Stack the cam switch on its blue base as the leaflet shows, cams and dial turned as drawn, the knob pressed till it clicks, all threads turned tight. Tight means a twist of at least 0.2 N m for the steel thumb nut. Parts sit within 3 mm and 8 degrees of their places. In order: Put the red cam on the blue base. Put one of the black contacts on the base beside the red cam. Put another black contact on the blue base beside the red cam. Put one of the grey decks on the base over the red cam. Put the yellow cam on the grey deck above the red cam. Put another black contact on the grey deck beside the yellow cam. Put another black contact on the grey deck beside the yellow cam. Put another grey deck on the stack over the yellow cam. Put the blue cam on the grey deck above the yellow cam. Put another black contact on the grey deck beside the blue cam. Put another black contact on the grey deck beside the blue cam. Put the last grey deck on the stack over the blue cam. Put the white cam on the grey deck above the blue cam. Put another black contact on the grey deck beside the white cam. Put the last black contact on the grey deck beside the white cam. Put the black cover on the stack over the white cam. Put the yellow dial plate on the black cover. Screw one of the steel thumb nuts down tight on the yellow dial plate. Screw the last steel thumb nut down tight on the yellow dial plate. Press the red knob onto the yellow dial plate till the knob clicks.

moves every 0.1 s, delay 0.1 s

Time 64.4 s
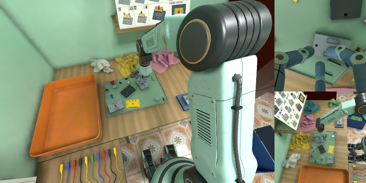C556 R508639365501600500475500597023t500480647i517510646m483510646e535528295

R441512521500482501500
R443512520500482501500
R447511519500483501500
R457509516501486501500
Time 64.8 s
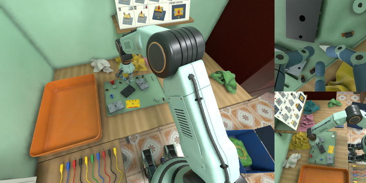C556 R483644374501600500450501587023t500480647i517510646m483510646e522542305

R468507512501490501500
R481504507500494501500
R493502503
hold
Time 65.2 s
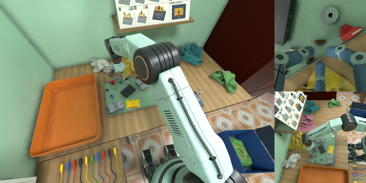C556 R471646378500600499439501579023t500480647i517510646m483510646e514554309

hold
hold
hold
R501508499501502500500
R501516498501504500500
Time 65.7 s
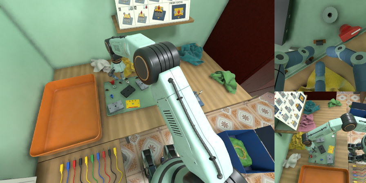C556 R471646378500600500439500579023t500480647i517510646m483510646e514554309

R500518499500503500500
R500515500
R500509500
hold
